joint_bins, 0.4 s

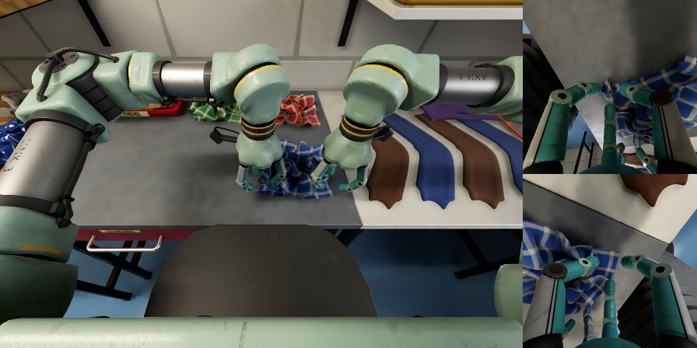R joints 103 43 -92 129 -114 109 58, 378 -171 831, 0 0 -100, -99 14 0, 40, tips 0 -28 147, 24 14 146, -25 14 147. L joints 96 15 -85 115 -119 115 77, 380 4 830, -1 0 -100, 97 25 0, 34, tips 0 25 147, 22 -12 147, -22 -12 147. Torso joints 178. Base. Head 0 52. Camera 101 -1 1207, 62 0 -79, 0 -100 0

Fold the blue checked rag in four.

119 127 124 130 119 122 133 72 128 128 128 128 128 128 128 128 128 120 127 123 129 121 124 136 60 128 128 128 128 128 128 128 128 128 128 128 128 128 128 128
